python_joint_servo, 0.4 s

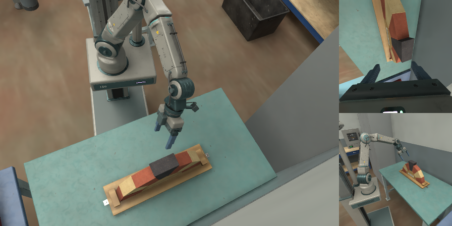R joints -64 24 -49 97 -8 50 103, 586 151 335, 40 -28 -87, 91 24 34, 88. Torso joints 536. Base. Camera 895 12 1234, -40 18 -90, 20 97 11
arm.servo_j([-1.111, 0.415, -0.860, 1.686, -0.136, 0.870, 1.802])
arm.gripper.move(0.088)
torso.move(0.536)
base.move(0.000, 0.000, 0.000)

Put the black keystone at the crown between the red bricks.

finish()
